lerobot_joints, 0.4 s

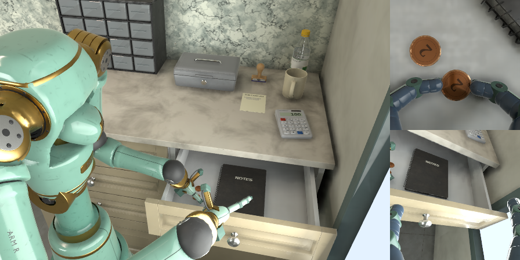R joints 34 39 -44 105 88 -46 13, 404 -19 1009, 25 87 -43, 87 0 50, 83, tips 0 -50 96, 0 49 97. L joints -12 0 -5 98 -24 -67 145, 293 203 760, 33 33 -88, 70 -71 0, 20, tips 0 17 84, 0 -14 85. Torso joints 469. Camera 431 -497 1562, -16 78 -60, 98 21 0
{"right_j1.pos": 34.1, "right_j2.pos": 39.4, "right_j3.pos": -43.6, "right_j4.pos": 105.1, "right_j5.pos": 88.5, "right_j6.pos": -46.3, "right_j7.pos": 13.5, "right_grip.pos": 100, "right_thumb_x.pos": 0.0, "right_thumb_y.pos": -49.7, "right_thumb_z.pos": 96.0, "right_index_x.pos": 0.0, "right_index_y.pos": 49.3, "right_index_z.pos": 96.9, "left_j1.pos": -12.1, "left_j2.pos": 0.2, "left_j3.pos": -4.6, "left_j4.pos": 98.5, "left_j5.pos": -24.0, "left_j6.pos": -66.7, "left_j7.pos": 145.2, "left_grip.pos": 24, "left_thumb_x.pos": 0.0, "left_thumb_y.pos": 16.6, "left_thumb_z.pos": 84.2, "left_index_x.pos": 0.0, "left_index_y.pos": -14.2, "left_index_z.pos": 84.8, "t1.pos": 468.6}

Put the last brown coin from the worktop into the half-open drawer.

{"right_j1.pos": 34.1, "right_j2.pos": 39.3, "right_j3.pos": -43.6, "right_j4.pos": 105.1, "right_j5.pos": 88.5, "right_j6.pos": -46.3, "right_j7.pos": 13.5, "right_grip.pos": 100, "right_thumb_x.pos": 0.0, "right_thumb_y.pos": -49.6, "right_thumb_z.pos": 96.1, "right_index_x.pos": 0.0, "right_index_y.pos": 48.9, "right_index_z.pos": 97.0, "left_j1.pos": -12.1, "left_j2.pos": 0.0, "left_j3.pos": -4.6, "left_j4.pos": 98.2, "left_j5.pos": -24.1, "left_j6.pos": -66.5, "left_j7.pos": 145.3, "left_grip.pos": 37, "left_thumb_x.pos": 0.0, "left_thumb_y.pos": 22.4, "left_thumb_z.pos": 85.1, "left_index_x.pos": 0.0, "left_index_y.pos": -18.8, "left_index_z.pos": 84.8, "t1.pos": 468.5}
